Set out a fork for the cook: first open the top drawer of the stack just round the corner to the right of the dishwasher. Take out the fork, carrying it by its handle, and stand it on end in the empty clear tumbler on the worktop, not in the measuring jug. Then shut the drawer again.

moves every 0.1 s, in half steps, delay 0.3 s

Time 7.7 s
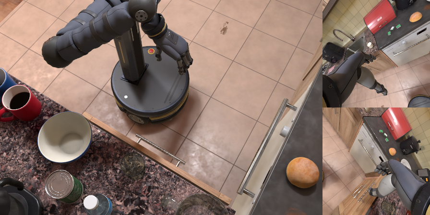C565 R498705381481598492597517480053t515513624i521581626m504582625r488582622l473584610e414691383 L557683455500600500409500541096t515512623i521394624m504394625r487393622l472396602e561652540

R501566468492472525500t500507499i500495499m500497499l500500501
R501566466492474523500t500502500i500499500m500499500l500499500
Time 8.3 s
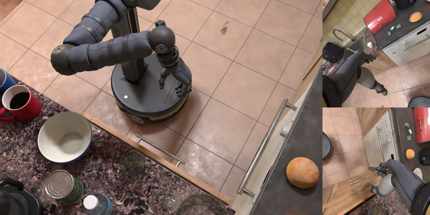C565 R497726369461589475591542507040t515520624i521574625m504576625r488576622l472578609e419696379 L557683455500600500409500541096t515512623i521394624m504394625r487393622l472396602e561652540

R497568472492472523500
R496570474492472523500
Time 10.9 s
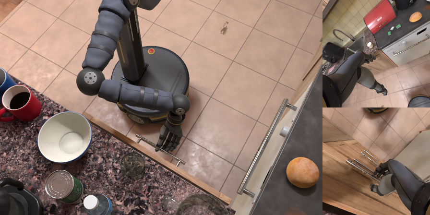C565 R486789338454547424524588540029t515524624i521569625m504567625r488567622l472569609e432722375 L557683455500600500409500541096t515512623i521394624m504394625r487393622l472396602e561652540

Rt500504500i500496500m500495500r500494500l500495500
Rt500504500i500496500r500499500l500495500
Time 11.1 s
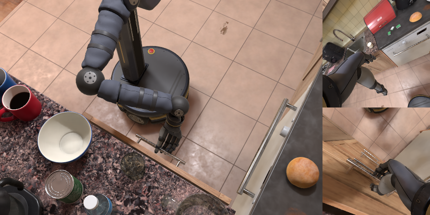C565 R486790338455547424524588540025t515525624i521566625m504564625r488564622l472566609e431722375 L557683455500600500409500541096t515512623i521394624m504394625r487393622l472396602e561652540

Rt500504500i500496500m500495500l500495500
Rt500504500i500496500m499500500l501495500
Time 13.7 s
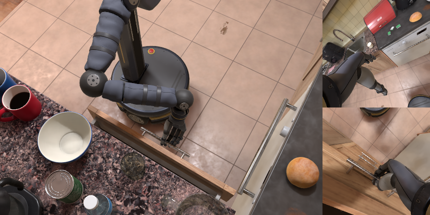C565 R491790347455549425525587543002t515541623i520557625m505558625r488561622l472558609e433726376 L557683454500600500409500541096t515512623i521394624m504394625r487393622l472396602e561652540

R557498597506502497500
R557498597506502497500
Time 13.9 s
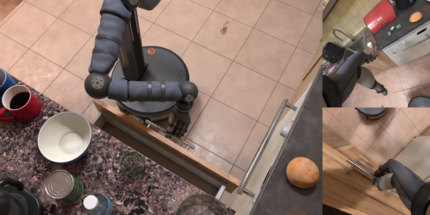C565 R496790355456551426526586544002t515541623i520557625m505558625r488561622l472558609e436730376 L556683454500600500409500541096t515512623i521394624m504394625r487393622l472396602e561652540

R557498597506502495500
R555498597506500495500
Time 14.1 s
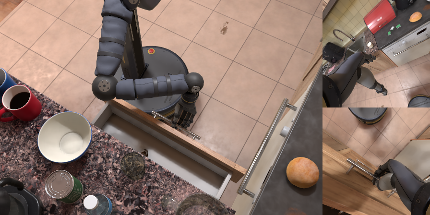C565 R502790365457553427527585546001t515541623i520557625m505558625r488561622l472559609e441735377 L557683455500600500409500541096t515512623i521394624m504394625r487393622l472396602e561652540

R555500597506500495500
R555500597506502495500
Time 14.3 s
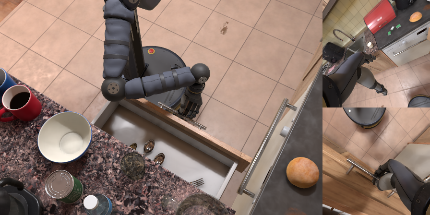C565 R509790375457555428528583548001t515541623i520558625m505558625r488561622l472559609e448742379 L557683455500600500409500541096t515512623i521394624m504394625r487393622l472396602e561652540

R555500595506502495500
R551500588506502495500
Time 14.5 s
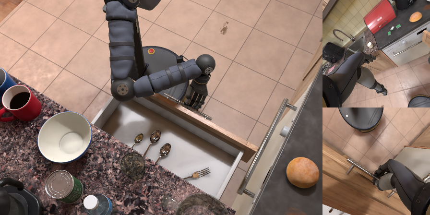C565 R515790385458557429529582549001t515542623i520558625m504558625r488561622l472559609e455747381 L557683454500600500409500541096t515512623i521394624m504394625r487393622l472396602e561652540

R546500580506502495500
R539500569506502497500
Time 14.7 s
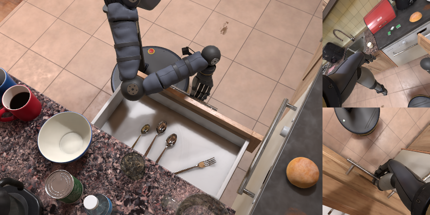C565 R521790395459559431530581551001t515542623i520558625m504558625r488561622l472559609e463752385 L557683455500600500409500541096t515512623i521394624m504394625r487393622l472396602e561652540

R532500559
R525500548504502498500
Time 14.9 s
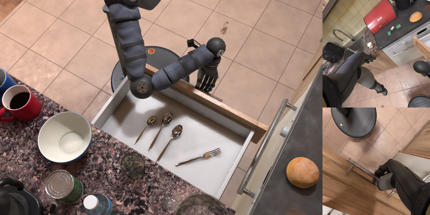C565 R526790405460561432531579552001t515542623i520558625m504558625r488561622l472559610e471755388 L557683455500600500409500541096t515512623i521394624m504394625r487393622l472396602e561652540

R518500538
R510500525
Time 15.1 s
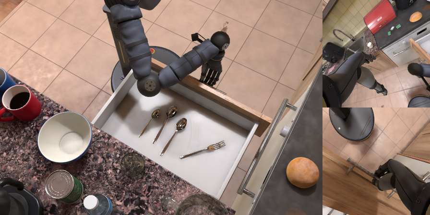C565 R531790412460562433532578554001t515542623i520558625m504558625r488561622l472559610e478755390 L557683455500600500409500541096t515512623i521394624m504394625r487393622l472396602e561652540

R506500516502500498500
R501500508
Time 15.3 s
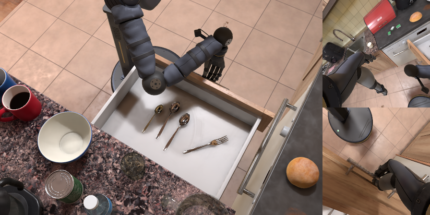C565 R533790416460563434532577554001t515542623i520558625m504558625r488561622l472560610e482755392 L557683455500600500409500541096t515512623i521394624m504394625r487393622l472396602e561652540

R498500504
hold
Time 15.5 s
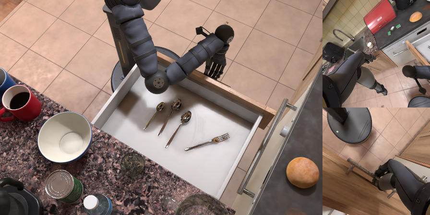C565 R535790418460563434532577555001t515542623i520558625m504558625r488561622l472560610e485755393 L557683455500600500409500541096t515512623i521394624m504394625r487393622l472396602e561652540

hold
R498498502500500500500
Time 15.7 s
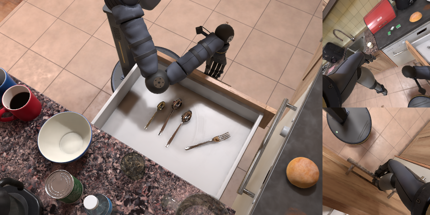C565 R535790419461564434533577555001t515542623i520558625m504558625r488561622l472560610e485755393 L557683455500600500409500541096t515512623i521394624m504394625r487393622l472396602e561652540

hold
hold
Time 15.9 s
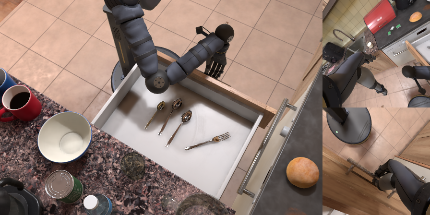C565 R535790419461564434533577555001t515542623i520558625m504558625r488561622l472560610e485755393 L557683455500600500409500541096t515512623i521394624m504394625r487393622l472396602e561652540

R498500500
Rt502516493i500491497m500496498r500497499l501498500
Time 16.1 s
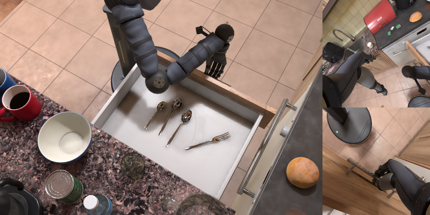C565 R535790419461564434532577555001t515542623i520558625m504558625r488561622l472560610e485755393 L557683454500600500409500541096t515512623i521394624m504394625r487393622l472396602e561652540

Rt500503499i500498500m500499500r500499500l500499500
Rt500499500i500501500m500501500r500501500l500501500
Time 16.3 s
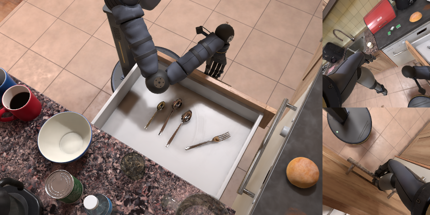C565 R535790419461564433532577555001t515542623i520558625m504558625r488561622l472560610e485755393 L557683455500600500409500541096t515512623i521394624m504394625r487393622l472396602e561652540

Rt500498500i500502500m500503500r500503500l500502500
Rt500497500i500503500m500504500r500504500l499504500
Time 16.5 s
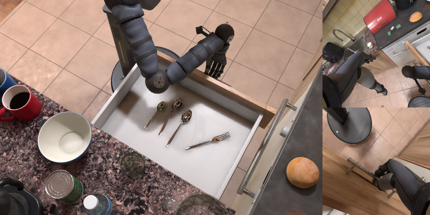C565 R535790419461564433532577555001t515542623i520558625m504558625r488561622l472560610e485755393 L557683455500600500409500541096t515512623i521394624m504394625r487393622l472396602e561652540

Rt500492500i500506500m500506500r500506500l500505500
Rt501484501i500513500m500511500r500509500l500513499
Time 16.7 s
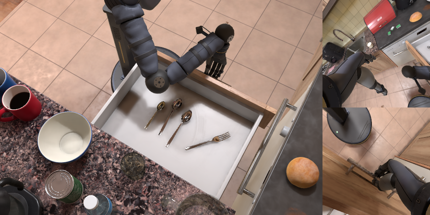C565 R535790419461564434532577555004t514540623i520560625m504559625r488562622l471560610e485755393 L557683455500600500409500541096t515512623i521394624m504394625r487393622l472396602e561652540

Ri501509500m500508500r500507500l501509500
Rl501508499
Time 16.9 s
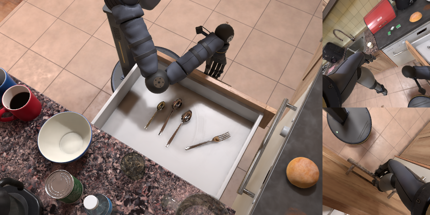C565 R535790419461564434532577555008t514539623i520561625m504562625r488564622l471563610e485755393 L557683455500600500409500541096t515512623i521394624m504394625r487393622l472396602e561652540

Rt500496500l501502500
hold
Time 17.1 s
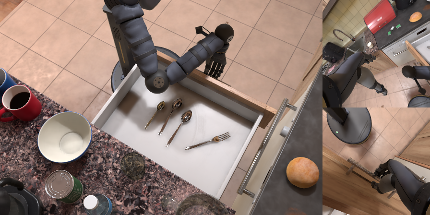C565 R535790419461564434533577555024t515529624i520569625m504568625r488570622l471570610e485755393 L557683455500600500409500541096t515512623i521394624m504394625r487393622l472396602e561652540

hold
hold
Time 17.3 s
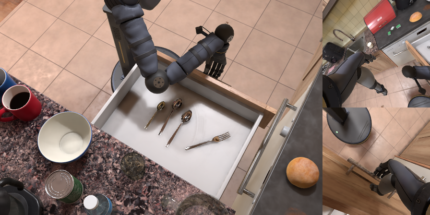C565 R535790419461564434533577555032t515524624i521571625m504571625r488572622l472573609e485755393 L557683455500600500409500541096t515512623i521394624m504394625r487393622l472396602e561652540

hold
hold
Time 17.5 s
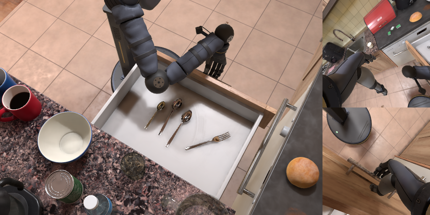C565 R535790419461564434533577555033t515523624i521571625m504571625r488572622l472574609e485755393 L557683455500600500409500541096t515512623i521394624m504394625r487393622l472396602e561652540

hold
R503494506
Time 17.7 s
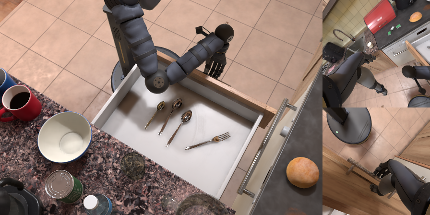C565 R535790419461564434533577555033t515523624i521571625m504571625r488572622l472574609e485755393 L557683455500600500409500541096t515512623i521394624m504394625r487393622l472396602e561652540

R510482517500502500500e523474492
R515466527502506500500e537458488
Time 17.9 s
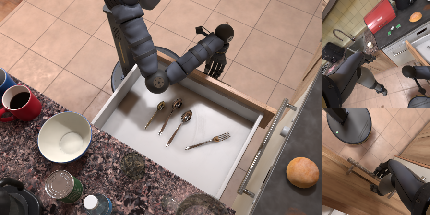C565 R535790419461564434533577555033t515523624i521571625m504571625r488572622l472574609e485755393 L557683455500600500409500541096t515512623i521394624m504394625r487393622l472396602e561652540

R519446528504514496500e541450488
R516434525505522493500e535446485
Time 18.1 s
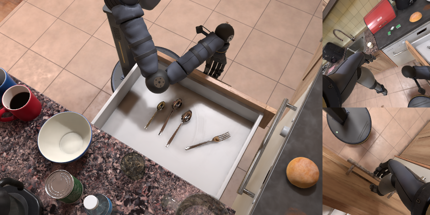C565 R535789420461564434533577555033t515523624i521571625m504571625r488572622l472574609e486755393 L556683455500600500409500541096t515512623i521394624m504394625r487393622l472396602e561652540

R509430511509528491500e518440476
R502434500509532491500e503438470
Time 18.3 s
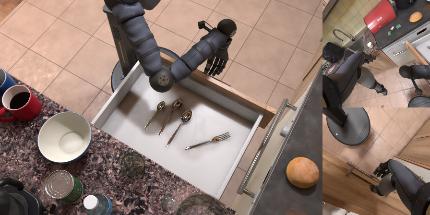C565 R537785423459565436535576555033t515523624i521571625m504571625r488572622l472574609e490750392 L557683455500600500409500541096t515512623i521394624m504394625r487393622l472396602e561652540

R502436496509534491500e497436468
R502436496509534491500e493436471
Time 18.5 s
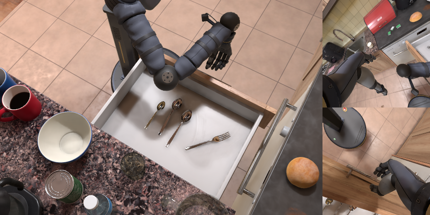C565 R539777426456567441542574553033t515523624i521571625m504571625r488572622l472574609e494744391 L557683455500600500409500541096t515512623i521394624m504394625r487393622l472396602e561652540

R502436496509532491500e487436471
R500442496509528493500e486440475
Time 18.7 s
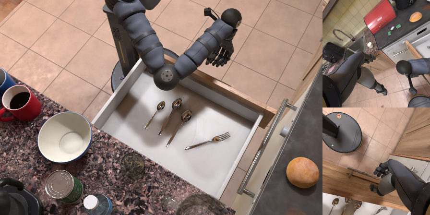C565 R539770426451571449551570550033t515523624i521571625m504571625r488572622l472574609e494737387 L557683455500600500409500541096t515512623i521394624m504394625r487393622l472396602e561652540

R500452498508524495500e488448481
R500464498504518496500e491460487
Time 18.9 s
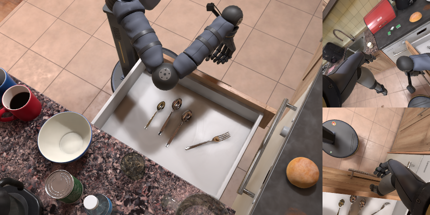C565 R539763426448574458559567545033t515523624i521571625m504571625r488572622l472574609e493730384 L557683455500600500409500541096t515512623i521394624m504394625r487393622l472396602e561652540

R500478498502512496500e491472491
R500490500502506498500e495478494
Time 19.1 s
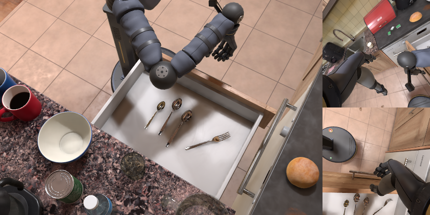C565 R539757425446577466565564541033t515523624i521571625m504571625r488572622l472574609e492724381 L557683455500600500409500541096t515512623i521394624m504394625r487393622l472396602e561652540

R500496500
hold
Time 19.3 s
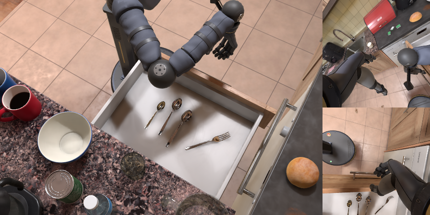C565 R539754425446578470569562538033t515523624i521571625m504571625r488572622l472574609e491719380 L557683455500600500409500541096t515512623i521394624m504394625r487393622l472396602e561652540

hold
hold
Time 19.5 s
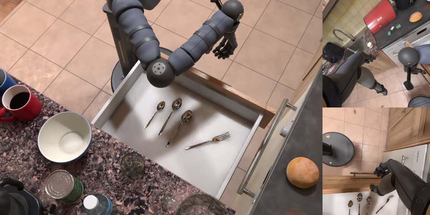C565 R539753426446579471570561537033t515523624i521571625m504571625r488572622l472574609e490717379 L557683455500600500409500541096t515512623i521394624m504394625r487393622l472396602e561652540

Rt500499500i500501500
Rt500493502i500508502m500494497r500496498
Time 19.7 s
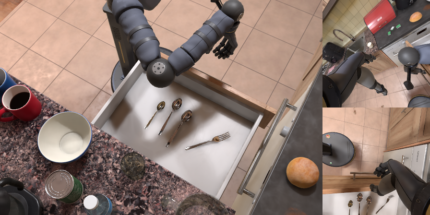C565 R539753425446579471570561537033t515523624i521571625m504571625r488572622l472574609e490716379 L557683455500600500409500541096t515512623i521394624m504394625r487393622l472396602e561652540

Rt500482502i498519502m501479481r501482489l502489497
Rt500473500i495529499m501475465r502470470l505474485
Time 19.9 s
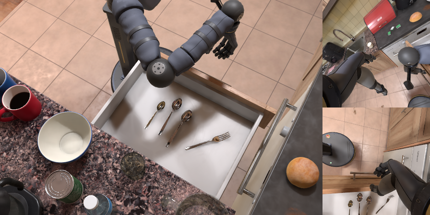C565 R539753425446579471570561537033t515523624i521571625m504571625r488572622l472574609e490716379 L557683455500600500409500541096t515512623i521394624m504394625r487393622l472396602e561652540

Rt500473497i495526496m501481458r502472455l507466464
Rt500481497i498516497m500492469r502487458l505476458
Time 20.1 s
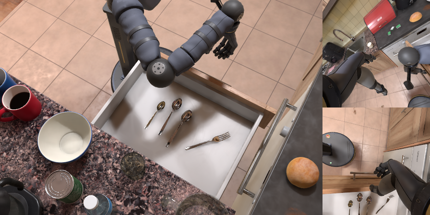C565 R539753425446579471570561537038t515519625i521576627m504567623r488570621l472573609e490716379 L557683455500600500409500541096t515512623i521394624m504394625r487393622l472396602e561652540

Ri498506498m501499485r501498474l502491469
Rm501500494r500501490
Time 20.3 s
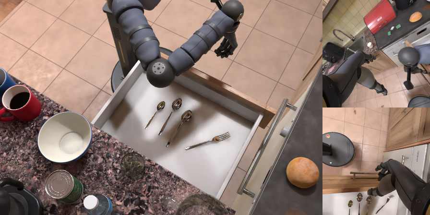C565 R539753425446579471570562537054t515502626i518595627m505547599r489547602l476554601e490716379 L557683455500600500409500541096t515512623i521394624m504394625r487393622l472396602e561652540

Ri499500500
Rr500500499l500500498
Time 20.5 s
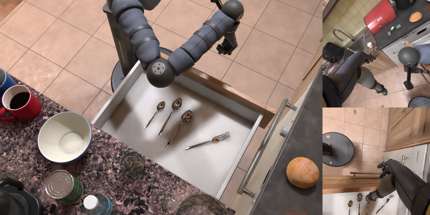C565 R539753425446579471570561537070t515490623i516606624m505543578r490540572l479538570e490716379 L557683455500600500409500541096t515512623i521394624m504394625r487393622l472396602e561652540

Rm500500499r500500499
Rt500503501i500497501l500501497
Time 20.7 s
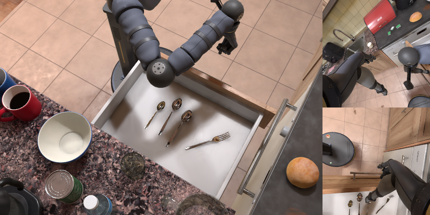C565 R539753425446579471570562537071t515488623i515604624m506544576r490540567l479538563e490716379 L557683455500600500409500541096t515512623i521394624m504394625r487393622l472396602e561652540

R499500492500506498500t500511501i500489501
R498502482498512496500t500511501i500488501e483488492
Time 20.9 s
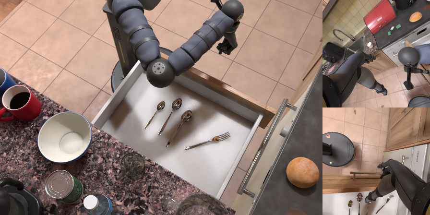C565 R539753425446579471570562537071t515488623i515605624m506544575r490540567l479538562e490716379 L557683455500600500409500541096t515512623i521394624m504394625r487393622l472396602e561652540

R497504468497518492500t500512500i500488498e468478485
R496504458497526488500t500509496i500488489e454484480
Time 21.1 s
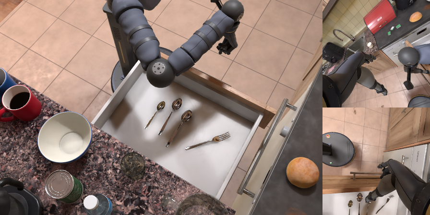C565 R539753425446579471570561537069t515489624i515604624m506544574r490540566l479539561e490716379 L557683455500600500409500541096t515512623i521394624m504394625r487393622l472396602e561652540

R493504450495530486500t500511490i501486483e452494482
R493506446495532486500t501512483i501489485e450498485
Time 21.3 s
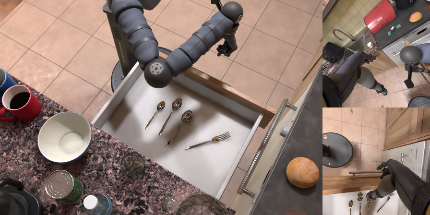C565 R539754423445580474573561532055t515498624i515594625m506544574r490540566l479539560e488715378 L557683455500600500409500541096t515512623i521394624m504394625r487393622l472396602e561652540

R495506444495534486500t501509486i501490492e451498487
R495504444495534486500t501511491i501490498
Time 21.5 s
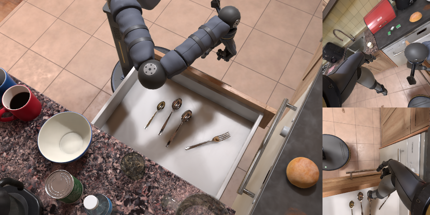C565 R538754418447582478579557523044t515505623i515584619m506544574r490540566l479539560e483713376 L557683455500600500409500541096t515512623i521394624m504394625r487393622l472396602e561652540

R493506446493534487500t501511497i501489500
R493506444493534485500t501510499i501495500
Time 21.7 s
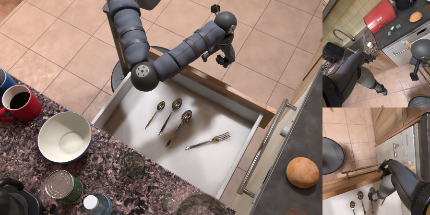C565 R538755412449584483584553512032t516513612i516577608m506544574r490540566l479539560e478713374 L557683455500600500409500541096t515512623i521394624m504394625r487393622l472396602e561652540

R493506444494532484500t500505500i500499500
R493506446495532486500t500502498i501495497m500500498r500500498l500500498
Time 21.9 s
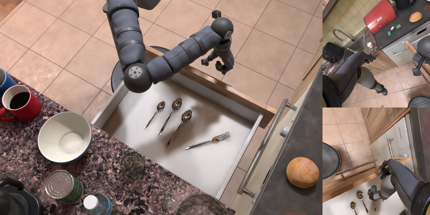C565 R537756406451586488587549500024t516518607i517571608m506544574r490540566l479539560e472713372 L557683455500600500409500541096t515512623i521394624m504394625r487393622l472396602e561651540

R493504446495534486500t500499500i500498500m500499500r500500499l500500499
R495504446493534487500t500502500m500500501r500500501l501500500
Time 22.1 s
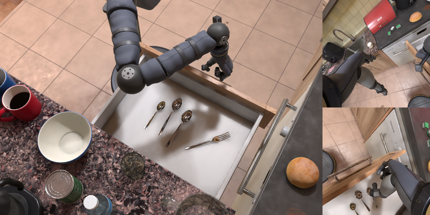C565 R536756400455589492589544487015t517525607i517567608m506544574r490540566l479539560e467713372 L557683455500600500409500541096t515512623i521394624m504394625r487393622l472396602e561652540

R493506446493534487500m500500501r500500501l500500501
R493506446494532484500t501506498i501494498m500500499r500500499l500500499
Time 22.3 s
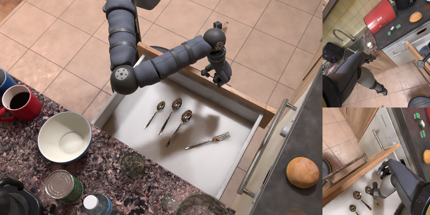C565 R536757395459591496589539475013t517526606i518565606m506544573r490540565l479539559e462713371 L556683455500600500409500541096t515512623i521394624m504394625r487393622l472396602e561652540

R493506446494532484500t501502500i500499500m499500500r499500500l500500501
R493508446495534486500i500501500r500500501
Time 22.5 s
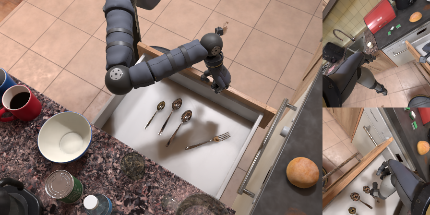C565 R535758389463593498586534463013t517526607i517565608m506543574r490540566l479539559e458713371 L557683455500600500409500541096t515512623i521394624m504394625r487393622l472396602e561652540

R491510447493534487500t500499501m500500501r500500501l500500501
R491512447493534487500
